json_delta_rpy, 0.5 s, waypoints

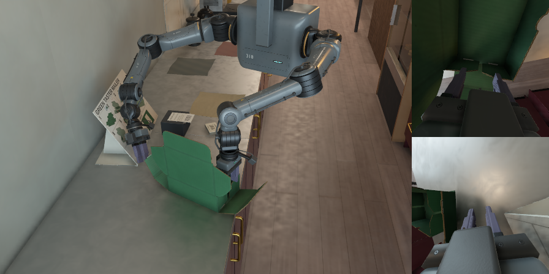R 613 -289 53, 33 49 -81, 17 -87 -46, 26. L 598 122 87, 1 0 -100, -100 2 -1, 63. Base. Camera 1597 727 1063, -68 -48 -55, -55 83 -4

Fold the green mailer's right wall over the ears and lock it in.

{"right": {"position": {"x": -0.6, "y": 5.0, "z": -9.1}, "rotation": {"roll": -0.2, "pitch": -0.2, "yaw": 0.1}}, "left": {"position": {"x": -3.2, "y": 1.4, "z": -12.8}, "rotation": {"roll": 0.3, "pitch": 0.4, "yaw": 0.3}, "grip": 0.68}, "base": {"forward": 0.0, "left": 0.2, "turn_left": 0.0}}
